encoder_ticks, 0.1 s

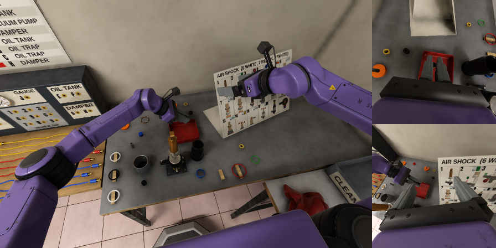R joints 86 89 105 131 65 57 7, 517 -266 288, 71 34 -61, 43 -90 0, 94. L joints 70 12 99 65 87 62 -68, 569 -114 87, 0 -71 -71, -100 2 -1, 12. Torso joints 763. Base. Camera 123 -16 651, 59 -13 -80, -22 -98 0
3025,3062,3245,3534,2783,2697,2128,94,2850,2188,3175,2793,3038,2755,1275,12,763,0,0,2048

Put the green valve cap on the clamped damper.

3025,3062,3245,3534,2782,2699,2128,94,2852,2329,3181,2955,3041,2770,1300,0,763,0,0,2048
